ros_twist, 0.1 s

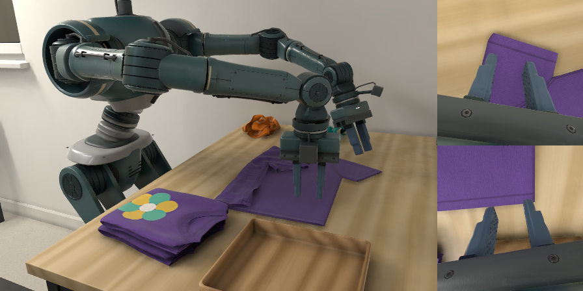R 596 -175 866, 1 0 -100, 99 16 1, 32. L 663 141 865, 39 -18 -90, -43 -90 0, 32. Base. Camera 760 -880 1203, -44 84 -31, 89 45 -4

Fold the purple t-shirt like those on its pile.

right_twist: {linear: {x: 0.055, y: -0.005, z: -0.076}, angular: {x: 0.00, y: 0.01, z: -0.51}}
right_gripper: {position: 0.030}
left_twist: {linear: {x: 0.063, y: -0.001, z: -0.082}, angular: {x: -0.01, y: -0.11, z: -0.19}}
left_gripper: {position: 0.030}
cmd_vel: {linear: {x: 0.000, y: 0.000}, angular: {z: 0.00}}
